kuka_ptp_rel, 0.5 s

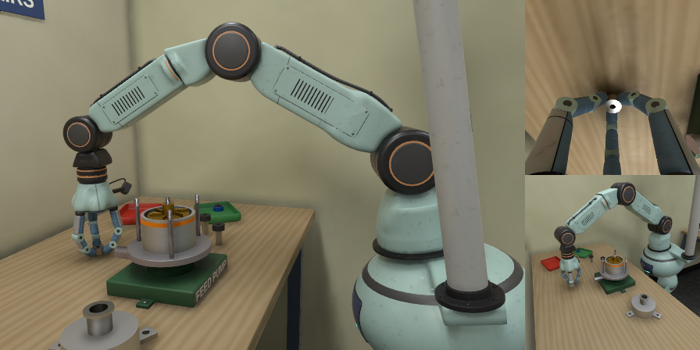R joints -8 42 69 -2 58 -129, 590 81 18, 0 0 -100, -73 68 0, 19, tips 0 -17 146, 14 10 146, -16 8 146. Torso joints 165. Base. Camera 26 799 356, 25 -95 -20, -97 -26 0

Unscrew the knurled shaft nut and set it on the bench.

PTP_REL {A1 0.00, A2 0.24, A3 0.07, A4 -0.01, A5 -0.31, A6 0.02}
GRIP(23.7)
SET_thumb({thumb_x 0.0, thumb_y -18.3, thumb_z 8.0})
SET_index({index_x 20.2, index_y 11.9, index_z 10.3})
SET_middle({middle_x -23.1, middle_y 12.5, middle_z 12.0})
